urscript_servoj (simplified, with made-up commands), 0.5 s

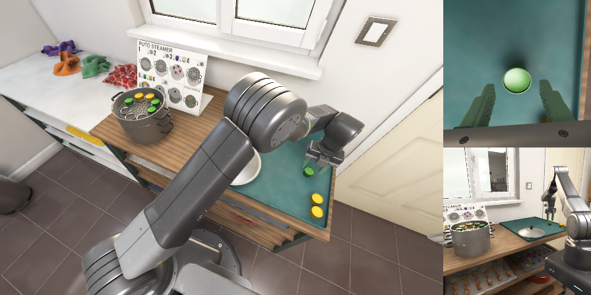R joints 123 60 52 0 68 -27, -358 -522 843, 0 0 -100, -99 10 0, 54. Torso joints 414. Base. Camera -146 -72 1446, 21 -55 -81, -93 -36 0
servoj([2.1476, 1.0520, 0.9080, -0.0037, 1.1801, -0.4738])
rq_move(130)
set_torso([0.414])
set_base([0.000, 0.000, 0.0000])

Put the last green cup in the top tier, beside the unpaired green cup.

servoj([2.1488, 1.0968, 0.9201, -0.0036, 1.1233, -0.4750])
set_base([0.000, 0.000, 0.0002])
